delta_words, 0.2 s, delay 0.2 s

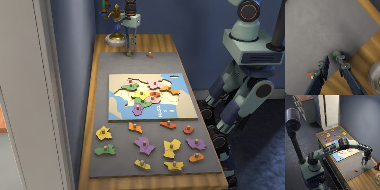R -48 764 1661, 0 100 0, -88 0 48, 24. Base. Camera 1650, 2 55 83, 100 -3 0

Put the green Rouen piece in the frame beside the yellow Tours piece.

R left 2 down 14 away 23 cw 4
